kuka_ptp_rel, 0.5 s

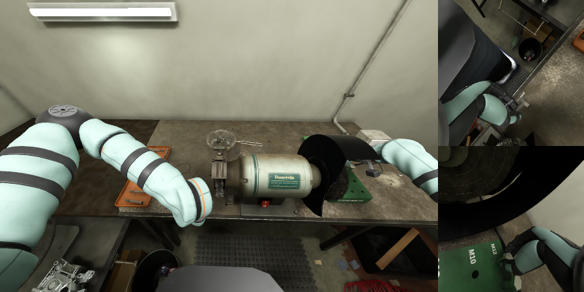R joints 23 71 -16 84 106 -66 -12, 501 -456 78, 6 -4 -100, 86 52 3, 12, tips 13 28 104, 18 51 105, 4 53 105. L joints 92 40 -93 138 92 -94 -33, 318 66 102, 80 -6 -60, 60 -1 80, 5, tips 14 -30 104, 18 -48 105, 4 -48 104. Torso joints 325. Base. Head 2 40. Camera 103 2 552, 73 2 -68, 3 -100 0

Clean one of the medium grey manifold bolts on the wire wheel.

R: PTP_REL {A1 -0.01, A2 0.02, A3 0.00, A4 0.05, A5 -0.02, A6 0.01, A7 0.04}
R: GRIP(0.5)
L: PTP_REL {A1 2.96, A2 -7.42, A3 -2.73, A4 -1.38, A5 -4.05, A6 -5.07, A7 8.93}
L: GRIP(0.0)
